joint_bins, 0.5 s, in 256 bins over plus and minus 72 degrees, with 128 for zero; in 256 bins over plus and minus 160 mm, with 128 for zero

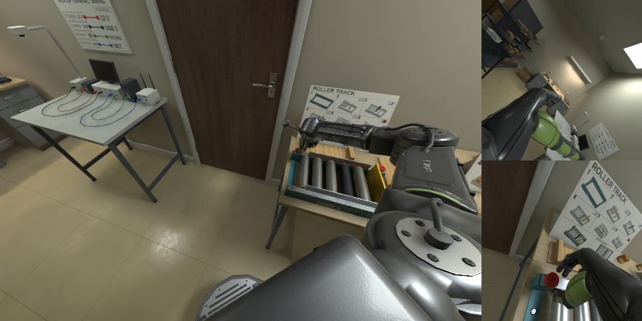R joints 73 71 -95 82 47 -62 90, 488 -567 76, 0 0 -100, 48 -88 0, 30, tips 15 23 124, 24 69 125, 6 67 124, -10 41 66, -22 39 59. L joints -7 104 59 143 47 -97 165, 380 340 623, 99 -15 3, -15 -99 -2, 96, tips 15 12 123, 21 -106 124, 4 -106 125, -13 -107 122, -28 -104 102. Torso joints 458. Base. Head -26 47. Camera 91 -36 627, 62 -30 -73, -43 -90 0

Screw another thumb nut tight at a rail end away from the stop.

126 135 129 131 132 150 98 87 128 128 128 128 129 128 128 129 128 128 128 128 128 128 128 128 128 128 128 128 128 128 255 128 128 128 128 128 128 128 128 128 128 128 128 128 128 128 128 128 128 128 128 128
